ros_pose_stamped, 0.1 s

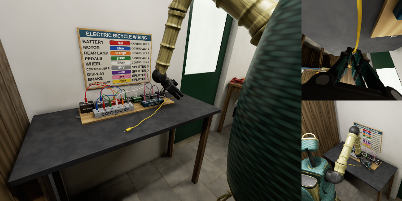R 551 -449 102, -29 -70 -65, 76 -58 29, 11. Base. Camera 194 379 408, 54 -75 -37, -80 -59 3
pose: {position: {x: 0.5511, y: -0.4495, z: 0.1016}, orientation: {x: 0.839, y: 0.350, z: -0.296, w: 0.294}}
gripper: {position: 0.0113}
base: {forward: 0.0000, left: 0.0000, turn_left: 0.000}

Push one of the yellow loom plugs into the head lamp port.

pose: {position: {x: 0.5619, y: -0.4502, z: 0.1052}, orientation: {x: 0.880, y: 0.297, z: -0.251, w: 0.273}}
gripper: {position: 0.0064}
